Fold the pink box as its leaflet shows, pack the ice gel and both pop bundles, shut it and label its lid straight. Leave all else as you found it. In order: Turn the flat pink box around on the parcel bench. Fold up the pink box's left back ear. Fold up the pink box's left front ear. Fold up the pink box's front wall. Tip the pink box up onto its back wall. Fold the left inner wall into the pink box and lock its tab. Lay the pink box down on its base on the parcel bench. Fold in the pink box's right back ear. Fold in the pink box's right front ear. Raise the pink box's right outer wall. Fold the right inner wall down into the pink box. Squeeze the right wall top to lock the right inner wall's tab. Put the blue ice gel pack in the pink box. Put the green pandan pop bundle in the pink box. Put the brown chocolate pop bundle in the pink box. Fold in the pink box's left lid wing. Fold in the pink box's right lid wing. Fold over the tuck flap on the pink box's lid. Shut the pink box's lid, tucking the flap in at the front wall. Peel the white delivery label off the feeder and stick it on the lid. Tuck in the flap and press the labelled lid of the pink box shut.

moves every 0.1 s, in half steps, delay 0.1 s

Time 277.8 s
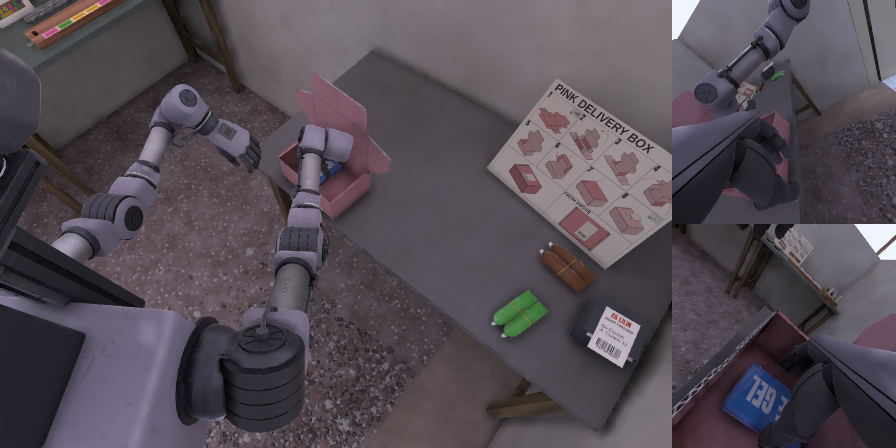C562 R472735429505600508433497574082t515498624i525595625m505595625r485595621l462593608e472682331 L424714412507600503408505540032t515477624i523430625m505430625r487430622l467429609e374671350

R500418500
R501424502
R501452502
hold
hold
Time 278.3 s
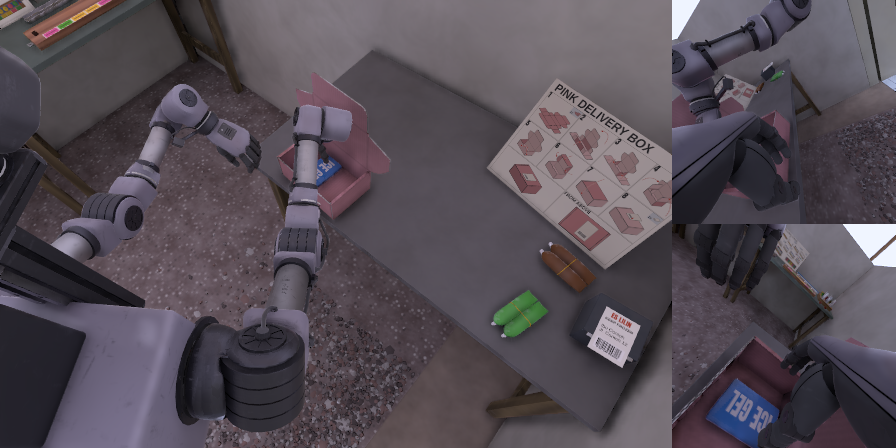C562 R472722429505600508433498574082t515498624i525595625m505595625r485595621l462593608e471682332 L424714412507600503408505540032t515477624i523430625m505430625r487430622l467429609e374671350

hold
R500500500
R506500494501500502500t500498500i500502500m500502500r500502500l499503499
R532500467500498513500t500496500i500504500m500504500r500504500l499504498
R560500434500498525500
R577500414498498526500
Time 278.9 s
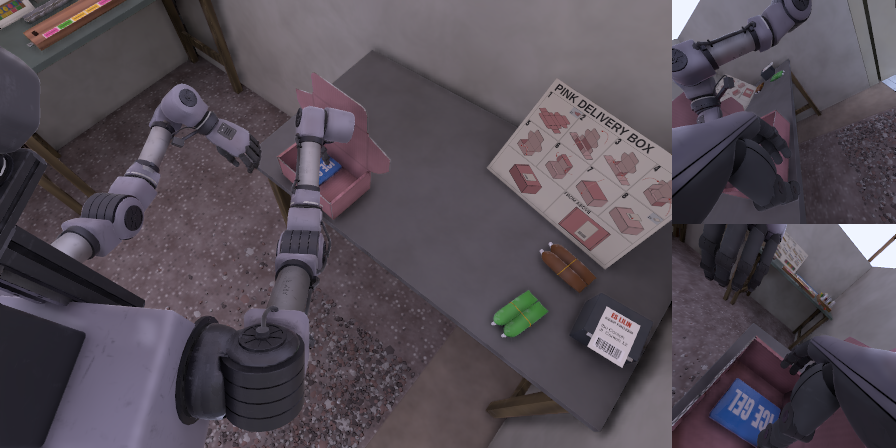C562 R478722423496600508433491573089t515495624i525599625m505598625r485599621l462596606e478687326 L424714412507600503408505540032t515477624i523430625m505430625r487430622l467429609e374671350

R575500410498498522500
R572500414497500515500
R573500416496502509500l500499501
R577504414493506504500
R575506415492510502500l500500501
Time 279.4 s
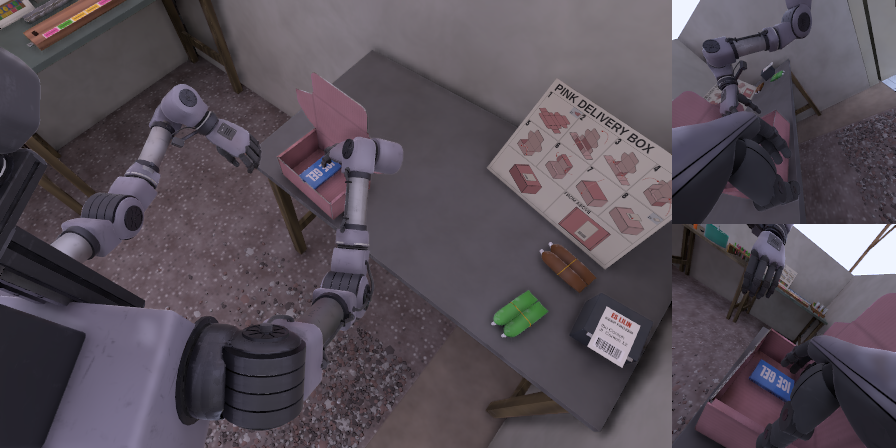C562 R496722400485599506435486575090t515494624i525599625m505599625r485599621l462596606e500697305 L424714412507600503408505540032t515477624i523430625m505430625r487430622l467429609e374671350

R573506416493510499500
R576508417492510498500
R575510419491510496500
R578512420489508497500
R577512423489506497500
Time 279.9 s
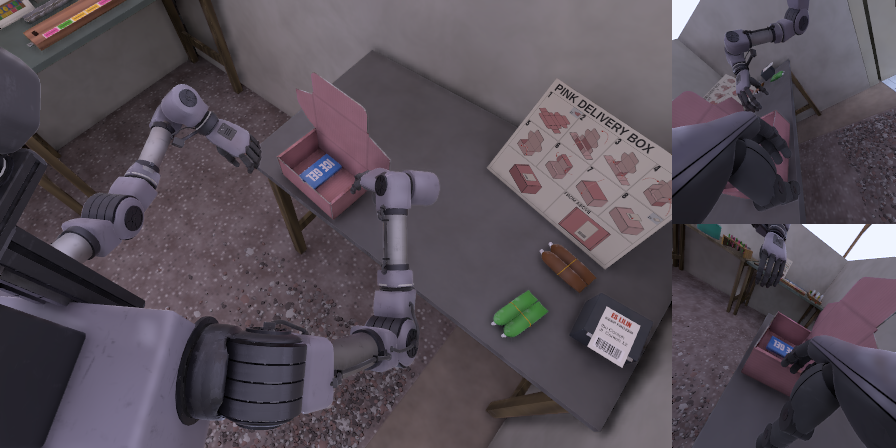C562 R515724377488599500442493581090t515494624i525599625m505599625r485599621l462595607e522694282 L424714412507600503408505540032t515477624i523430625m505430625r487430622l467429609e374671350

R580512426490504494500
R581514427490500494500
R583516431489498497500
R587518433490496498500
R590518434492494498500
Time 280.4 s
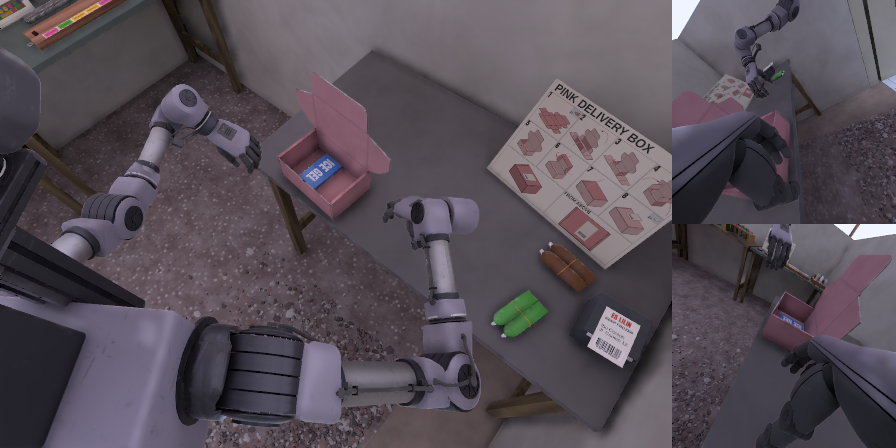C562 R534728360491599492442501582090t515494624i525599625m505599625r485599621l462595607e541676265 L424714412507600503408505540032t515477624i523430625m505430625r487430622l467429609e374671350

R592516435493494499500
R592514440
R593514441498498501500
R595512440503498501500
R593508441504500500500
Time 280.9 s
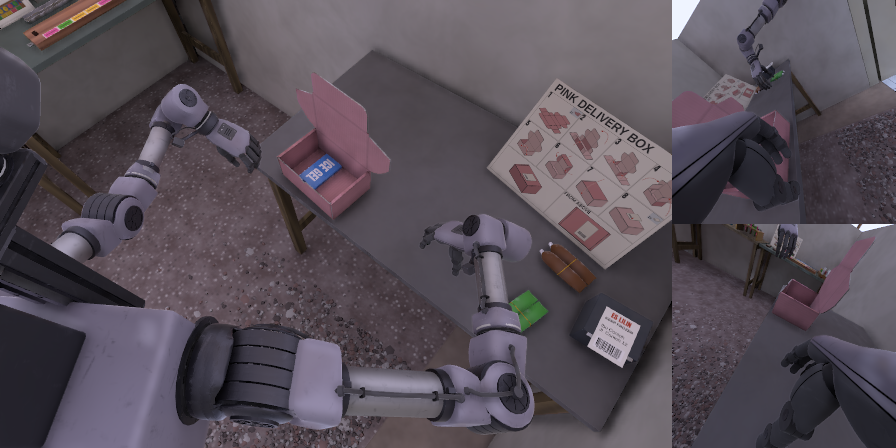C562 R560732341491599489439503579090t515494624i525599625m505599625r485599621l462595607e550658259 L424714412507600503408505540032t515477624i523430625m505430625r487430622l467429609e374671350

R595506440506502499500
R593502441509504495500
R592500440511504494500
R594496439512506489500
R592496440514508488500
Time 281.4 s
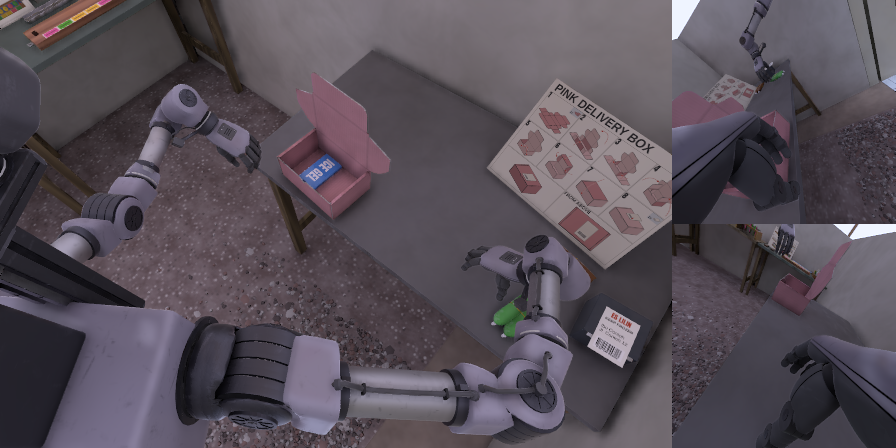C562 R585732325495600498442499581090t515494624i525599625m505599625r485599621l462595607e554647258 L424714412507600503408505540032t515477624i523430625m505430625r487430622l467429609e374671350

R594492439514508484500
R583492442512508484500
R555492462508504489500
R519498485
R502500499501500497500
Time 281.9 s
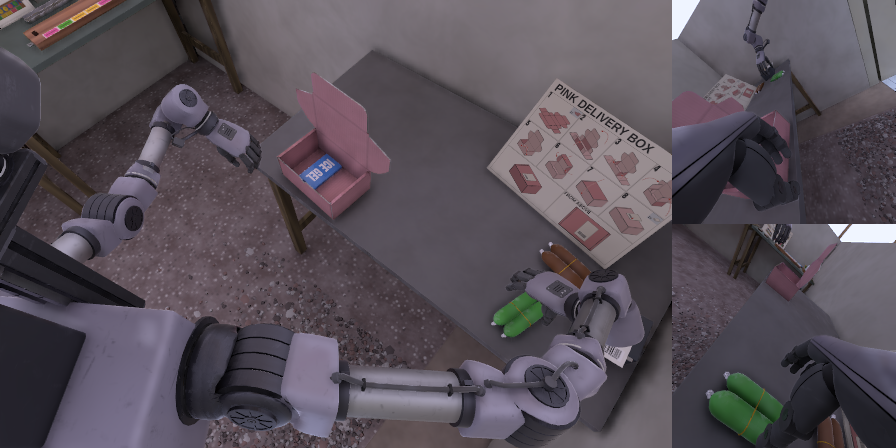C562 R602730314505600507446497584090t515494624i525599625m505599625r485599621l462595607e555644257 L425714412507600503408505540032t515477624i523430625m505430625r487430622l467429609e374671350

hold
R500500500
R500506500
R499530498
R501556497500502500500
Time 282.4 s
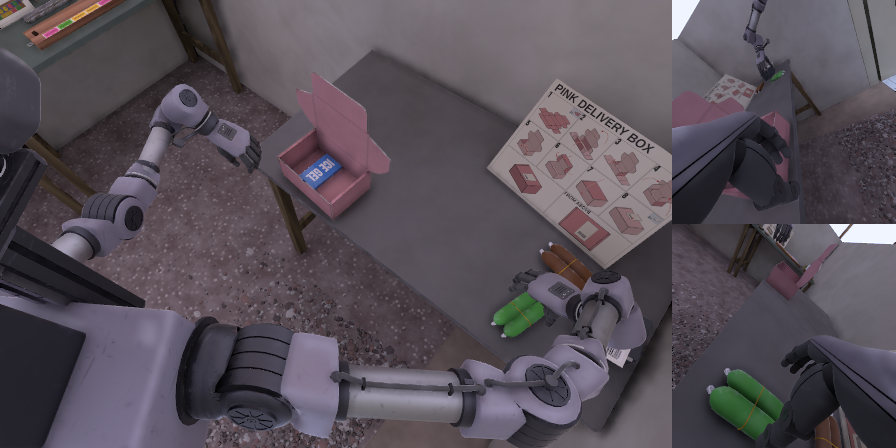C562 R602731314507600507446498584090t515494624i525599625m505599625r485599621l462595607e554646257 L425714412507600503408505540032t515477624i523430625m505430625r487430622l467429609e374671350

R501574497
R501572497
R500556500
R500536500
R500518500
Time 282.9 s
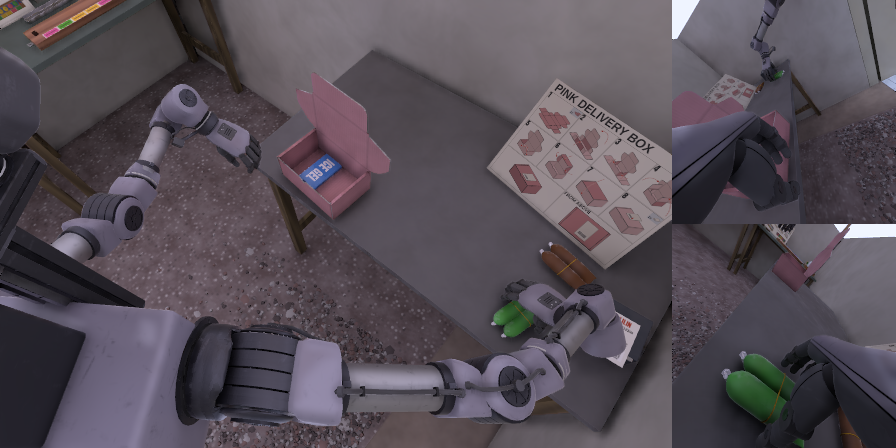C562 R602747313506600507447497585090t515494624i525599625m505599625r485599621l462595607e548663265 L424714412507600503408505540032t515477624i523430625m505430625r487430622l467429609e374671350

R500506500498500501500
hold
Rt500502500i500498500m500498500r500497500l500498501
Rt500505500i499495500m500495500r501494500l501495502
Rt500508500i499492500m500492500r501491500l502492503
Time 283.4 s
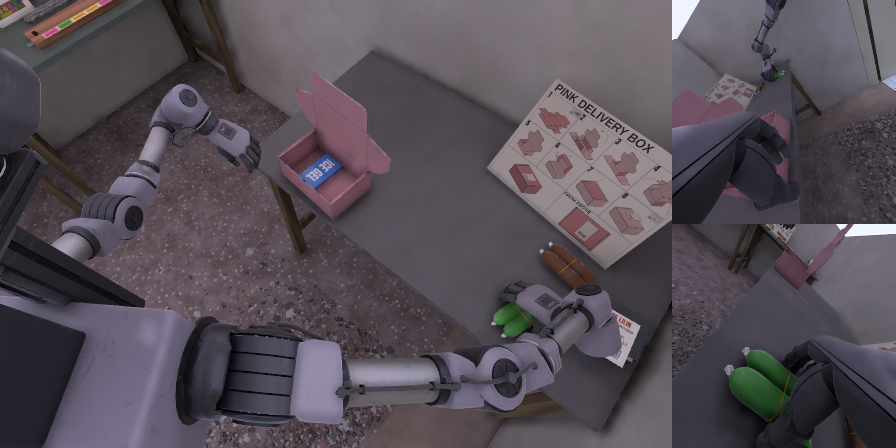C562 R602749313506600506447498585088t515495624i525598625m505598625r485598621l462594607e548664267 L424714412507600503408505540032t515477624i523430625m505430625r487430622l467429609e374671350

Rt500510500i499490500m500490500r501490500l502491502
Rt500511500i499490500m500490500r501494500l501496501
Rt500504500i500498500m500499500r500495500l500498500
Rt501508500i500497500m500499500r500495500l500498500
hold
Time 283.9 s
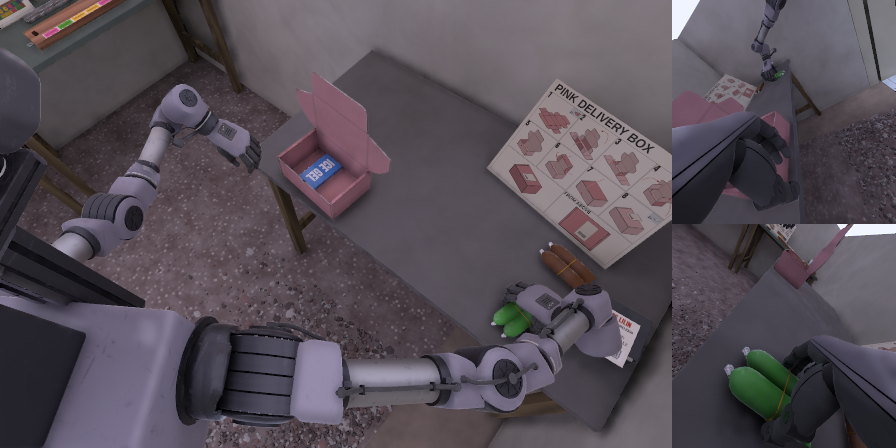C562 R602749313506600506447498585066t515506624i524587625m505588625r486586621l464584610e548664267 L424714412507600503408505540032t515477624i523430625m505430625r487430622l467429609e374671350

Rt501508500i500496500m500497500r500499500l501497500
Rt500508500i500495500m500497500r500499500
Rt500508500r500498500l500498500
hold
hold
Rt501509500
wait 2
R500486500
R500468500
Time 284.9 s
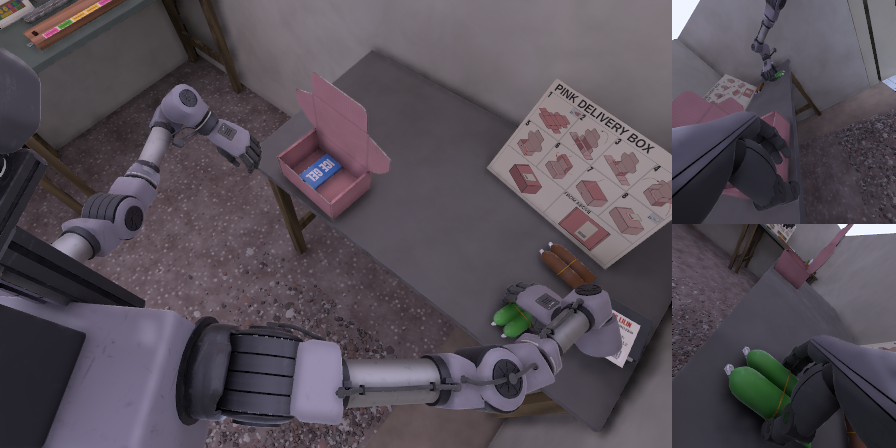C562 R602748313506600506447498585065t515506624i524586625m505587626r486586621l465581610e548664266 L424714412507600503408505540032t515477624i523430625m505430625r487430622l467429609e374671350

R504440500502500499500
R497424504500500500500
R463444529495494507500
R426478553488488516500
R405496569485488519500
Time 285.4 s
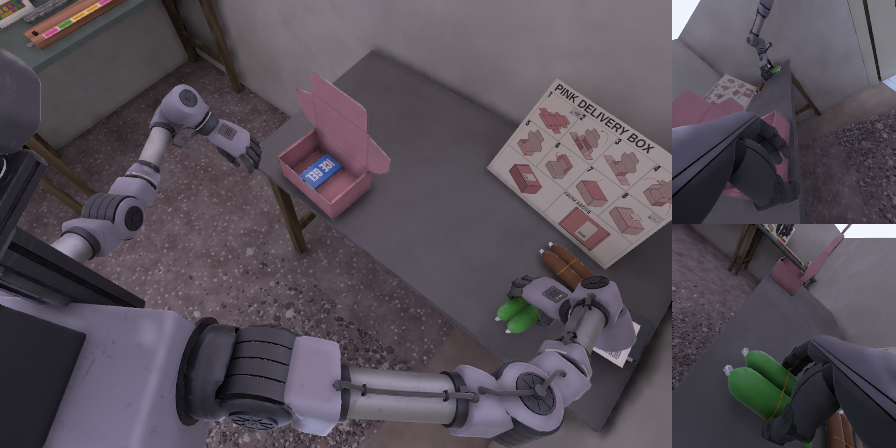C562 R597736316503600504445498583065t515506624i524586625m505587626r486586621l465581610e553651258 L425714412507600503408505540032t515477624i523430625m505430625r487430622l467429609e374671350

R405496569486488516500
R411492563488490511500t499509500
R407490563489490508500
R406488561489492506500
R405486564493492504500
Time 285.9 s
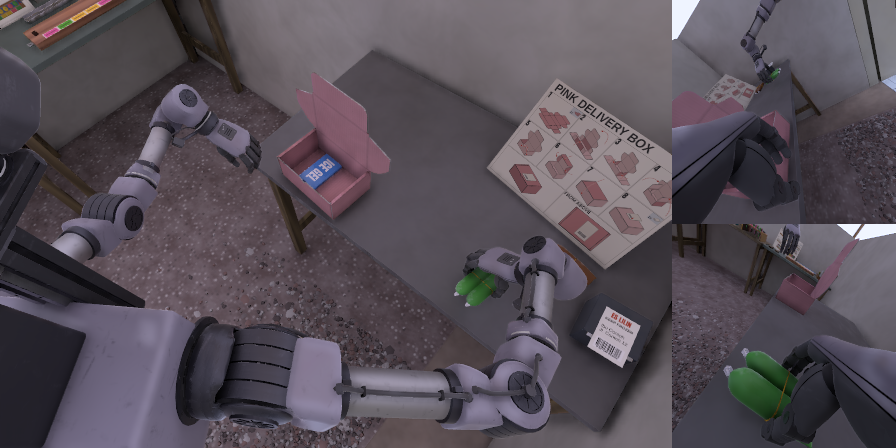C562 R572735333492599491437502577065t514506624i524586625m505587626r486586621l465581610e550659260 L424714412507600503408505540032t515477624i523430625m505430625r487430622l467429609e374671350

R408484562495494503500
R409482559
R406480561500498500500
R408480562503498501500
R408478565504498500500
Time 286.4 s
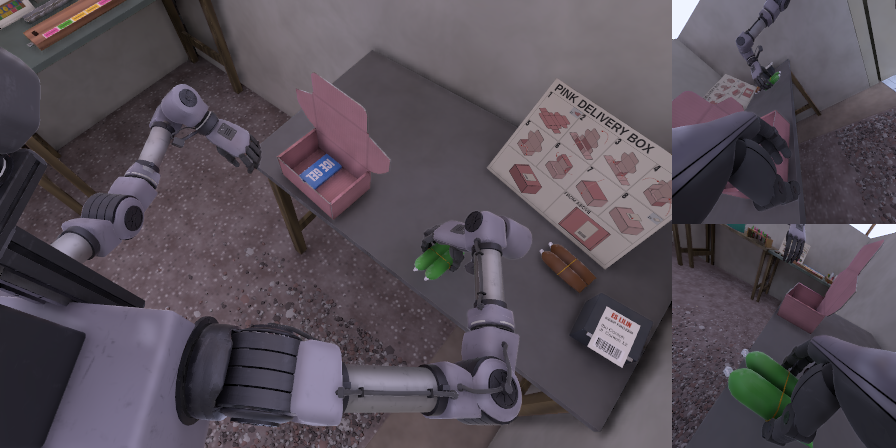C562 R548731350492599488434504575065t514506624i524586625m505587626r486586621l465581610e544672265 L424714412507600503408505540032t515477624i523430625m505430625r487430622l467429609e374671350

R411478563506498499500
R409476567509498500500t502509500m500497499
R410476568509498500500
R413478571511498499500
R418480571512498498500
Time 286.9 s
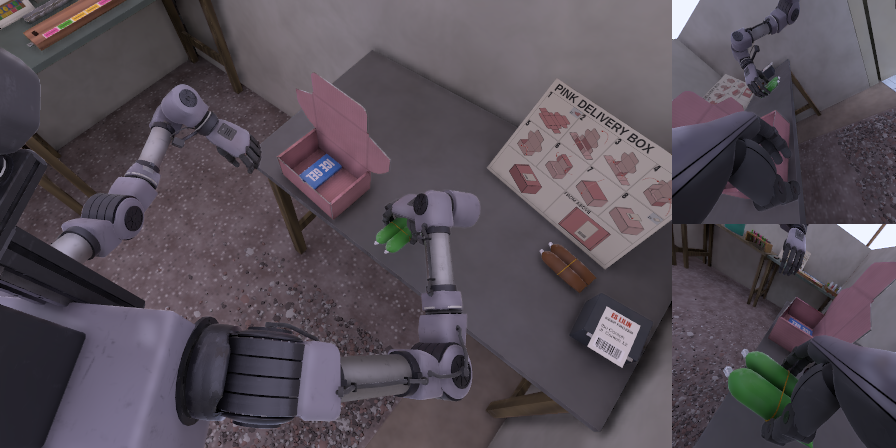C562 R525726368492600494432500574065t515506624i524586625m505587625r486586621l465581610e529689278 L424714412506600503408505540032t515477624i523430625m505430625r487430622l467429609e374671350

R417480574512498498500
R418480575512498498500
R418484580512498496500
R422488580511498494500
R424492583510500493500
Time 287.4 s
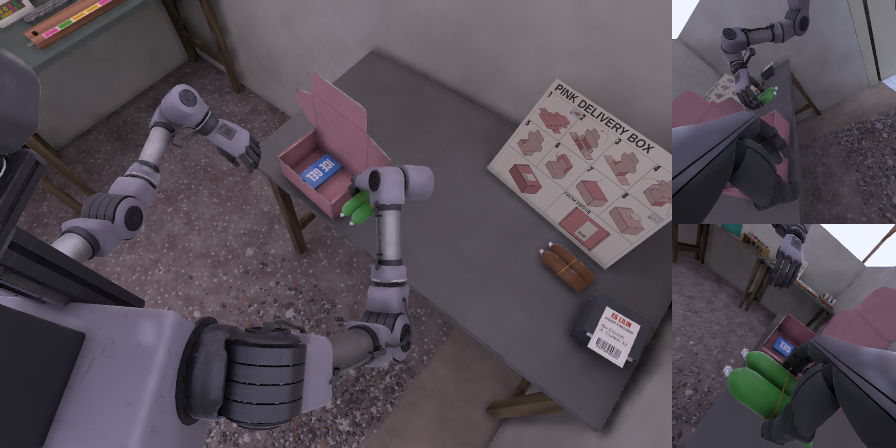C562 R504722388495600504431494572065t515506624i524586625m505587625r486586621l465581610e504699298 L424714412507600503408505540032t515477624i523430625m505430625r487430622l467429609e374671350

R428496586509502491500t499509500m500498500
R431498591509504486500
R439496586507504483500
R460496557504502486500
hold
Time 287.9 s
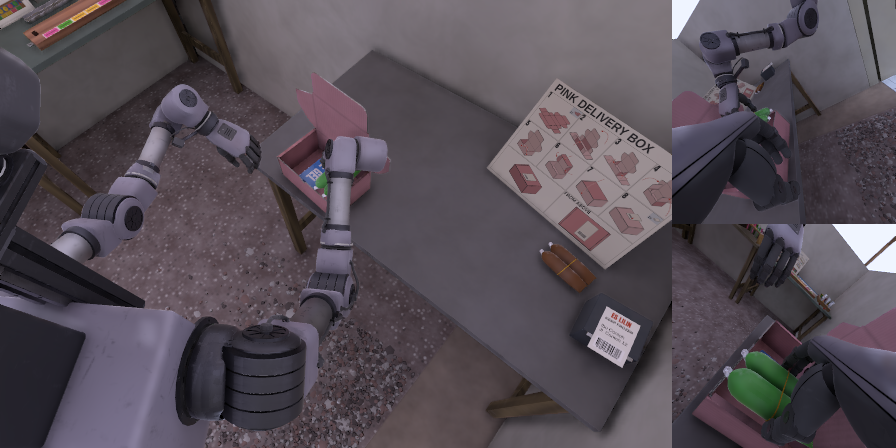C562 R487721412507599510432497573065t514506624i524586625m505587625r486586621l465581610e481695317 L424714412506600503408505540032t515477624i523430625m505430625r487430622l467429609e374671350

R504500500
hold
R502498504
R506504508
R513516511
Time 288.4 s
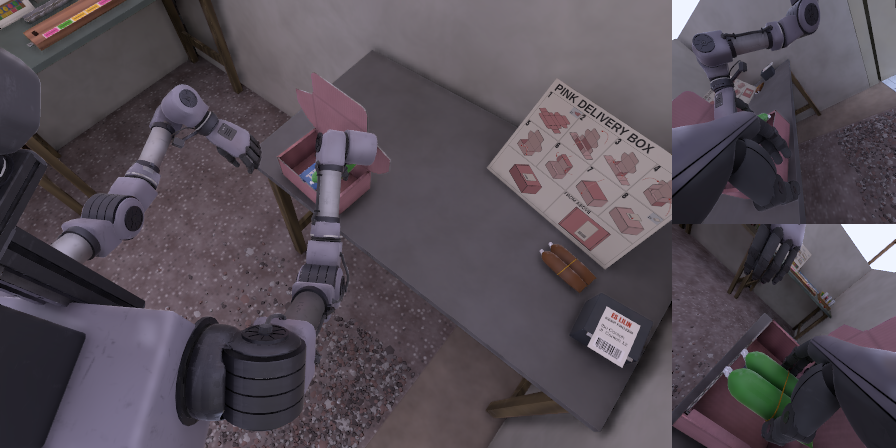C562 R487722412508599511432497573065t514506624i524586625m505587625r486586621l465581610e481695317 L424714412507600503408505540032t515477624i523430625m505430625r487430622l467429609e374671350

R512536510
R505554504
R500562500
R499564498
R500566500
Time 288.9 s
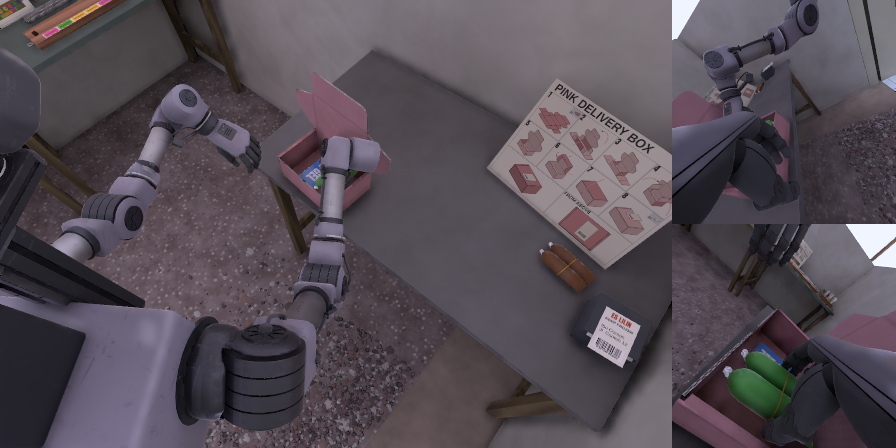C562 R489736413507599510432497573065t514506624i524586625m505587625r486586621l465581610e481695316 L424714412507600503408505540032t515477624i523430625m505430625r487430622l467429609e374671350

R501560502
R502546504
R503534505t501506500i500497500m500498500r500499500
R505516504t500502500i500499500m500499500
Rt500499500i500501500m500501500r500501500
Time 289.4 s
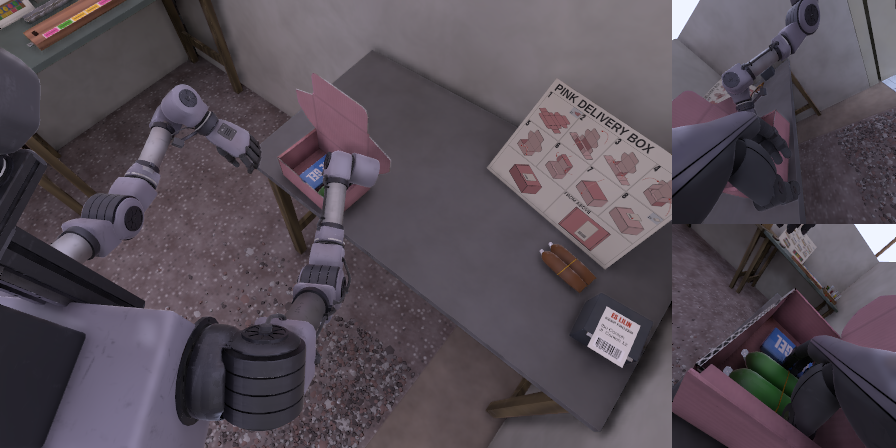C562 R489748414507599511432497573066t515506624i524586625m505587625r486586621l465581610e481695316 L424714412507600503408505540032t515477624i523430625m505430625r487430622l467429609e374671350

Rl500501500
Rt500499500i500501500m500501500r500502500l500502500
R500500500i500501500m500501500r500502500
Rt500497500i500503500m500503500r500504500l499503500
Rt500493500i501506500m500506500r499507500l498507499
Rt500493500m500506500l498509498
Rt500493500
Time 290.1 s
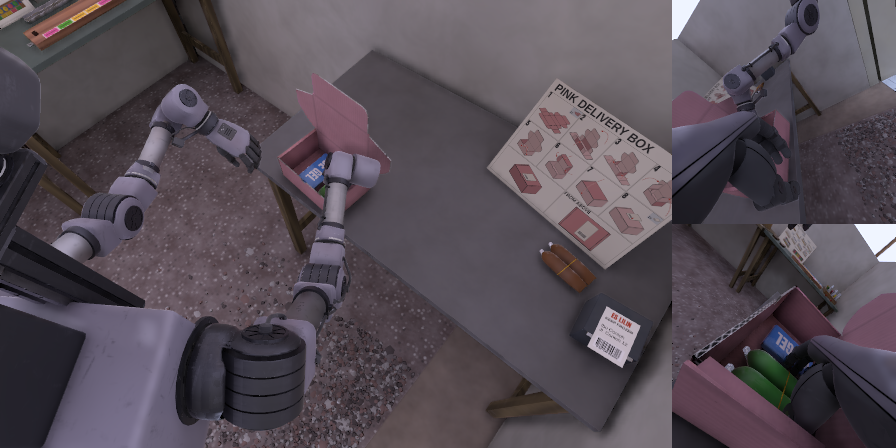C562 R489748414507599511432497573077t515501625i525593626m505593625r485593621l463589609e481695317 L424714412507600503408505540032t515477624i523430625m505430625r487430622l467429609e374671350

Rl499504499
Rt500496499
hold
Rt501497499
R501494497
R499466498
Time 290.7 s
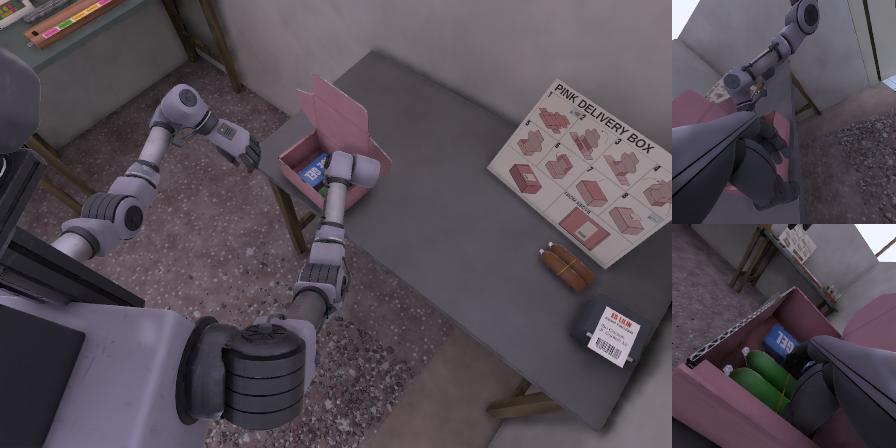C562 R489747414507599511432497573081t515498624i525594625m505594625r485594621l463592608e481695316 L424714412507600503408505540032t515477624i523430625m505430625r487430622l467429609e374671350

R497436499
R497422499t500498499
R497420499t500499499
R496420497t500501500
R495422498t500502501
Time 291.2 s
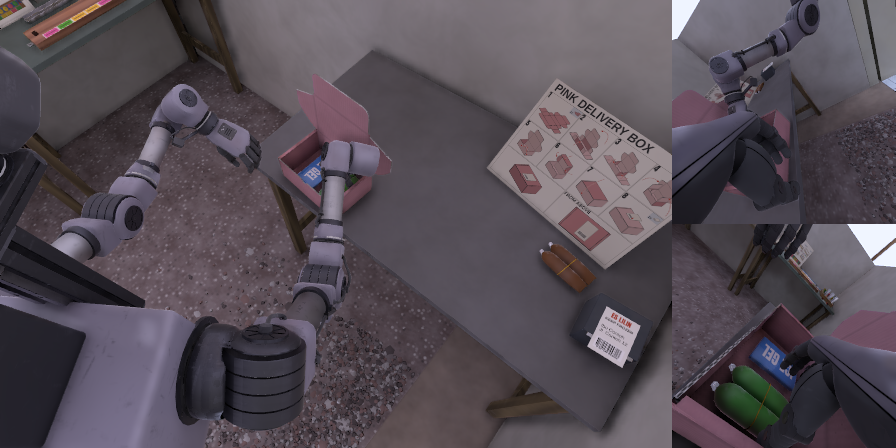C562 R489731414508599511432497573082t515497624i525594625m505595625r485594621l463592608e481695317 L424714412507600503408505540032t515477624i523430625m505430625r487430622l467429609e374671350

R497450499500500500500
hold
hold
Rt499501500
R497498499
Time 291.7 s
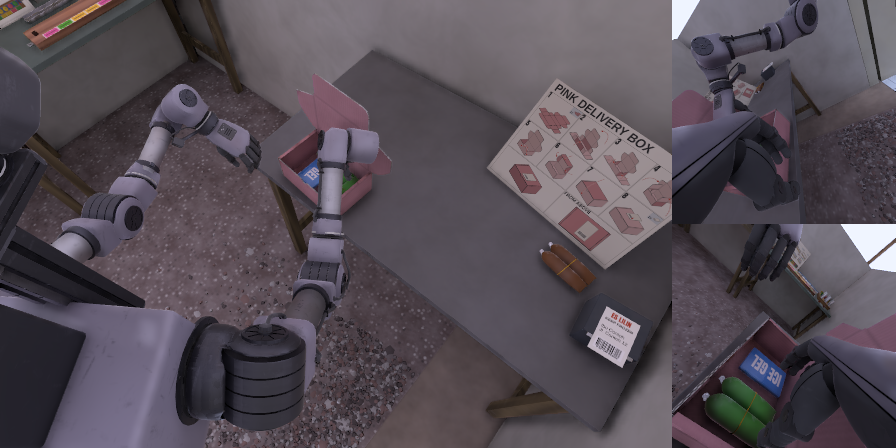C562 R488722413508599511432497573080t515499625i525594625m505595625r485594621l463592608e481694318 L424714412507600503408505540032t515477624i522430625m505430625r487430622l467429609e374671350

R484488483
R468478465
R459474454
R463474456
R478484475
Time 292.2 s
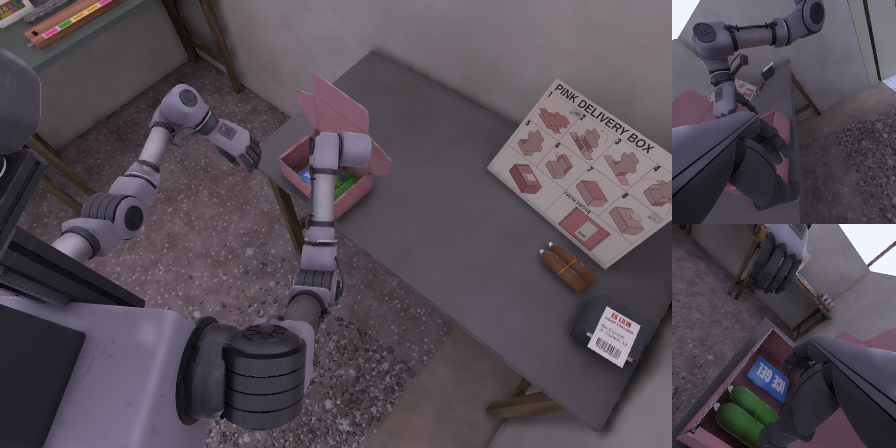C562 R482718406508599511432497573080t515499625i525594625m505595625r485594621l463592608e475698313 L424714412507600503408505540032t515477624i523430625m505430625r487430622l467429609e374671350

R491494491
hold
hold
B501500501
B507494508
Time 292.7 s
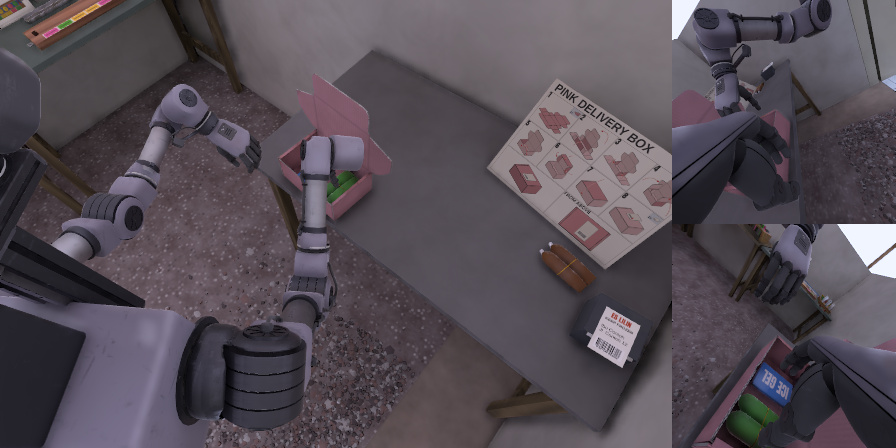C562 R479716405508599511432497573080t515499625i525594625m505595625r485594621l463592608e474699312 L424714412507600503408505540032t515477624i523430625m505430625r487430622l467429609e374671350

B516486519
B522480526
B519482523
B510490512
hold
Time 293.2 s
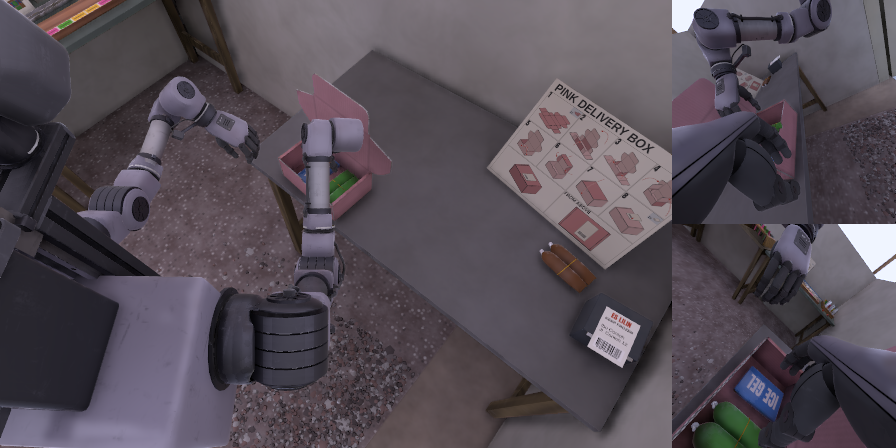C562 R479716417507599512427497569080t515499625i525594625m505595625r485594621l463592608e479699324 L423714421507600504406505533032t515477624i523430625m505430625r487430622l467429609e376671355

hold
hold
hold
hold
hold
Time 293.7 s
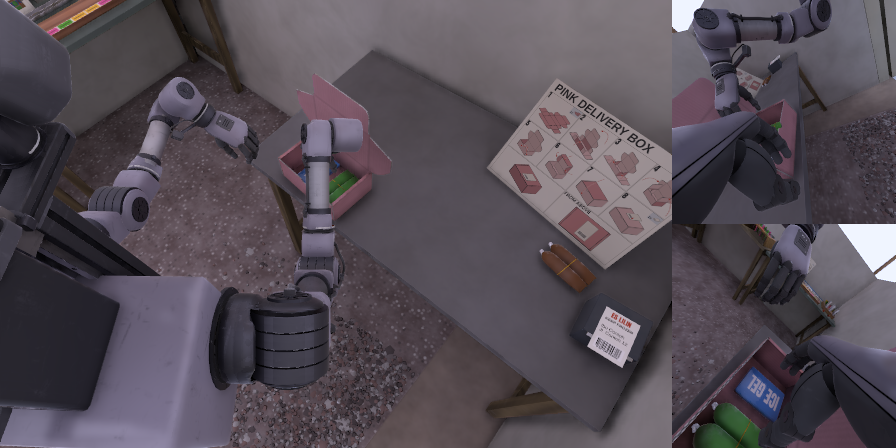C562 R478716416507599511427497569080t515499625i525594625m505595625r485594621l463592608e479699323 L422714420506600504406505534032t515477624i523430625m505430625r487430622l467429609e376671355

R519504476493514504500t500497500i500503500m500503500r500503500l499504498
R539506454487528505500t500495500i500505500m500505500r500505500l499505498
R550510440482534505500m500504500
R547510439482534505500
R548508441482536505500
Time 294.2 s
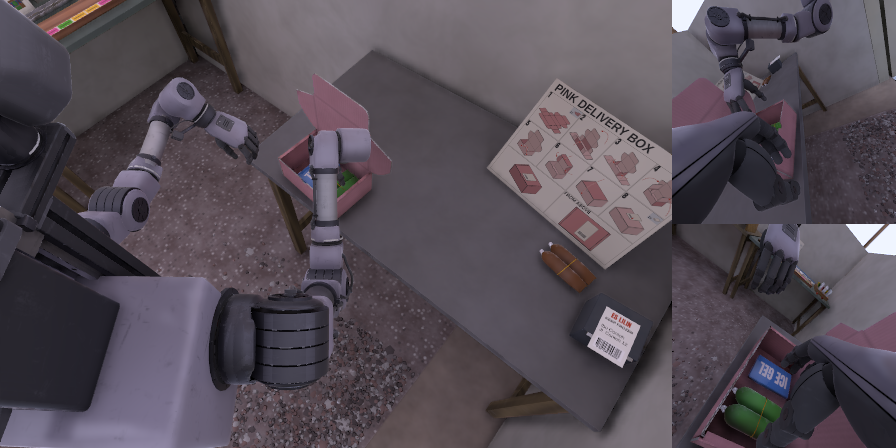C562 R488718403504600498447504585089t515494625i525599625m505599625r485599621l461597606e485703315 L422714420506600503406505534032t515477624i523430625m505430625r487430622l467429609e376671355

R549508442484536504500
R550510441485536501500
R549510442487536500500
R550510444487538500500
R550510449488536499500
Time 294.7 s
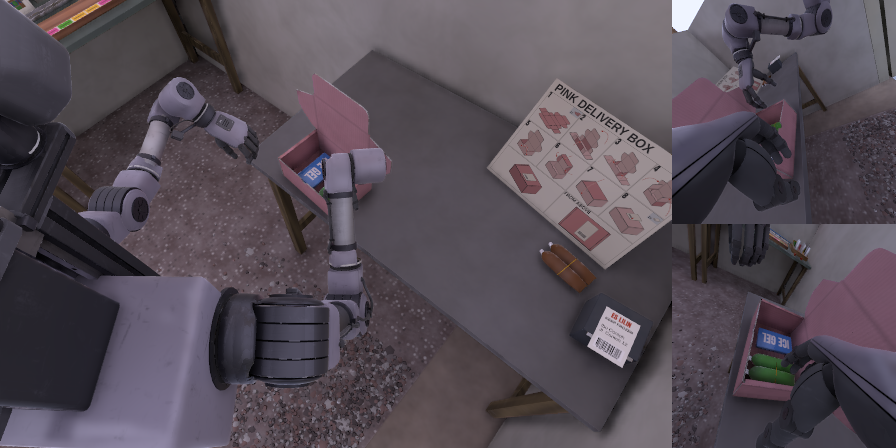C562 R499720388499599486474513596089t515494625i525599625m505599625r485599621l461597606e495707302 L422714420506600503406505534032t515477624i523430625m505430625r487430622l467429609e376671355

R555510450487538498500
R559512453489538497500
R566514458490538494500
R571514462491536491500
R580516467493536490500
